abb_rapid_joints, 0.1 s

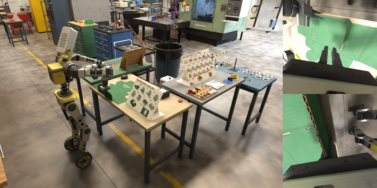R joints 86 28 -124 102 78 -52 -13, 383 -103 21, 0 7 -100, -100 -4 0, 3. L joints 76 38 -91 92 98 -57 50, 473 62 136, 2 -50 -86, -3 86 -50, 14. Torso joints 469. Base. Camera -506 -1920 1120, 54 69 -48, 79 -61 0
T_ROB_R: MoveAbsJ [86.0,27.7,-123.9,102.0,78.1,-52.4,-13.3], vmax, fine, tool0;
T_ROB_R: g_MoveTo 2.7;
T_ROB_L: MoveAbsJ [76.2,37.6,-90.6,91.9,97.6,-56.9,50.1], vmax, fine, tool0;
T_ROB_L: g_MoveTo 14.0;
Set_torso [469.1];
Set_base [0.0,0.0,0.0];

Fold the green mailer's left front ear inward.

T_ROB_R: MoveAbsJ [85.9,27.8,-123.8,102.0,78.3,-52.3,-13.4], vmax, fine, tool0;
T_ROB_R: g_MoveTo 0.0;
